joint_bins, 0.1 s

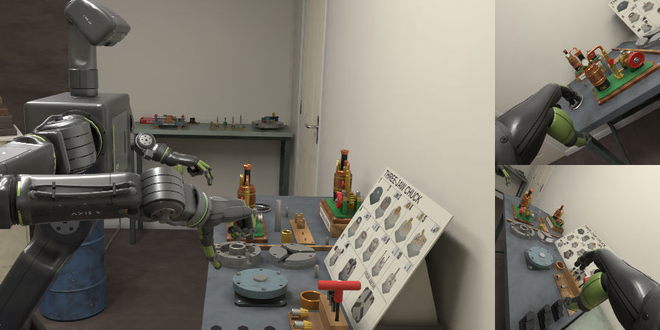R joints 101 107 -103 121 132 -43 -54, 361 -335 202, 28 30 -91, 61 68 41, 66, tips 15 6 124, 24 87 125, 7 87 125, -10 40 66, -21 39 59. L joints 104 145 -118 127 101 -25 -37, 248 488 103, 41 0 -91, -91 0 -41, 70, tips 15 -5 124, 24 -89 126, 6 -89 125, -10 -40 66, -21 -39 60. Torso joints 449. Base. Camera 354 -1243 546, 3 98 -21, 100 -3 3

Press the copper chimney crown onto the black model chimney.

done
